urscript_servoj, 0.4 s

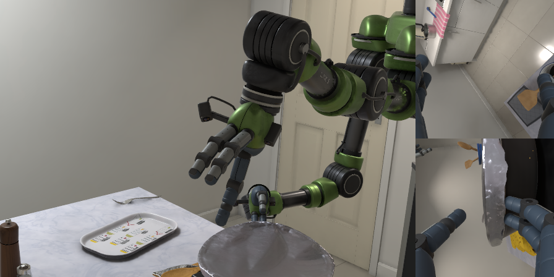R joints -31 4 85 129 -68 72, 423 217 176, -3 100 -8, 1 -8 -100, 46, tips 0 -32 146, 12 31 147, -12 31 147. L joints 57 92 23 9 -109 14, 537 896 498, 39 60 -70, -17 -70 -70, 126, tips 0 75 145, 12 -74 147, -12 -74 147. Torso joints 696. Camera 521 1624 776, 4 -96 -26, -100 -5 4
servoj([-0.5358, 0.0711, 1.4875, 2.2547, -1.1789, 1.2493]) # right
rq_move(163) # right
set_thumb([0.000, -0.032, 0.146]) # right
set_index([0.012, 0.031, 0.147]) # right
set_middle([-0.012, 0.031, 0.147]) # right
servoj([0.9978, 1.6111, 0.4089, 0.1621, -1.8973, 0.2409]) # left
rq_move(0) # left
set_thumb([0.000, 0.075, 0.145]) # left
set_index([0.012, -0.074, 0.147]) # left
set_middle([-0.012, -0.074, 0.147]) # left
set_torso([0.696])

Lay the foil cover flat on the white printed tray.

servoj([-0.5533, 0.0814, 1.4722, 2.3408, -1.1951, 1.2039]) # right
rq_move(195) # right
set_thumb([0.000, -0.023, 0.146]) # right
set_index([0.012, 0.022, 0.147]) # right
set_middle([-0.012, 0.022, 0.147]) # right
